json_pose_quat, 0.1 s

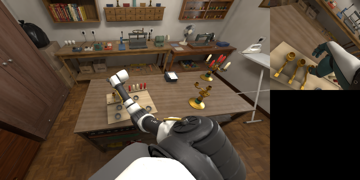R 608 -305 120, -1 3 -100, 94 -33 -2, 39, tips 15 19 125, 24 73 125, 6 74 125, -10 40 66, -21 39 60. Base. Head -37 46. Camera 57 -53 696, 55 -42 -72, -61 -79 0
{"arm": {"position": [0.608, -0.305, 0.120], "rotation": [0.013, -0.817, -0.577, -0.005], "gripper": 0.039, "thumb": [0.015, 0.019, 0.125], "index": [0.024, 0.073, 0.125], "middle": [0.006, 0.074, 0.125], "ring": [-0.010, 0.040, 0.066], "little": [-0.021, 0.039, 0.060]}, "base": [0.000, 0.000, 0.000], "head": [-0.653, 0.800]}

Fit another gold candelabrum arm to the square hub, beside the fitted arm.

{"arm": {"position": [0.629, -0.257, 0.106], "rotation": [0.021, -0.828, -0.560, 0.009], "little": [-0.021, 0.039, 0.059]}, "head": [-0.652, 0.800]}
